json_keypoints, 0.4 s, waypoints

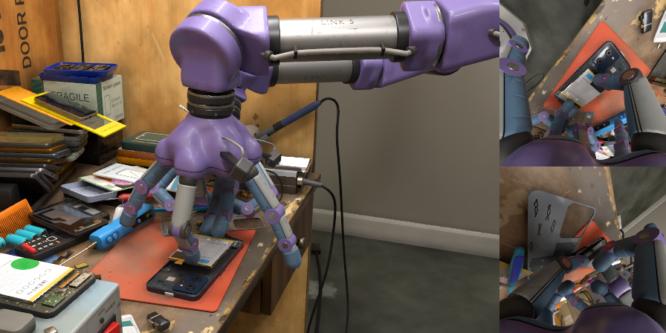R 710 -25 19, 26 59 -77, 38 67 64, 10, tips 0 4 174, 34 0 132, 0 34 132, -34 0 132. L 725 39 36, 4 -3 -100, 60 80 0, 60, tips 0 40 177, 125 0 173, 1 -40 178, -124 0 173. Camera 865 749 405, -26 -90 -34, -96 27 1
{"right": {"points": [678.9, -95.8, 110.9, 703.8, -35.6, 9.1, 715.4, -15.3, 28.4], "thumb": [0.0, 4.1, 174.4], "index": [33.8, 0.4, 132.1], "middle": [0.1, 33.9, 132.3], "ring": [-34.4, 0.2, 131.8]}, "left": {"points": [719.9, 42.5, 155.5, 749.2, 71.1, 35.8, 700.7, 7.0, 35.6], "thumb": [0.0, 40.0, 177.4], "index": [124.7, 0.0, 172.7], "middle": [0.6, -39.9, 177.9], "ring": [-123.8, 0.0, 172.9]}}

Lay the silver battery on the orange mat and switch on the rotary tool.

{"right": {"points": [676.3, -95.8, 95.7, 693.6, -46.6, -16.5, 717.0, -5.9, 21.1], "thumb": [0.0, -25.0, 188.4], "index": [33.6, 0.5, 132.2], "middle": [0.2, 34.1, 132.2], "ring": [-34.5, 0.3, 131.8]}, "left": {"points": [725.8, 45.5, 175.1, 750.6, 68.4, 55.3, 710.8, 15.7, 55.2], "thumb": [0.0, 14.4, 165.3], "index": [115.9, 0.0, 176.8], "middle": [-0.2, -2.9, 158.2], "ring": [-116.2, 0.0, 176.4]}}
